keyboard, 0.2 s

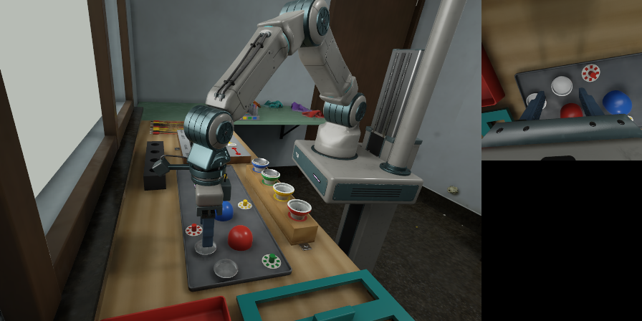R -45 348 440, 1 100 0, -20 0 98, 63. Camera 408, 3 39 92, 100 -8 0

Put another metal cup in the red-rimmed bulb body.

> f16
